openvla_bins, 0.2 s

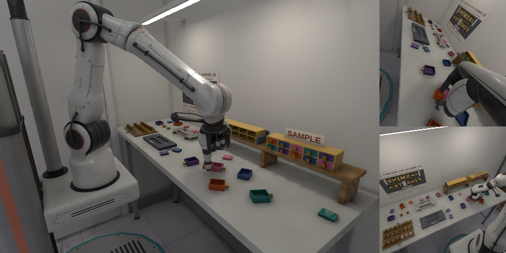R 70 130 793, 4 95 30, 13 -31 94, 14, tips 22 40 177, 22 88 178, 10 64 90, -14 60 81, -31 59 73. Base. Camera 405, -4 -96 -28

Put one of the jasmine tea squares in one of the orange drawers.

143 138 91 127 142 131 0 128 128 128 128 128 128 128 128 128 128 128 128 128 128 128 128 128 128
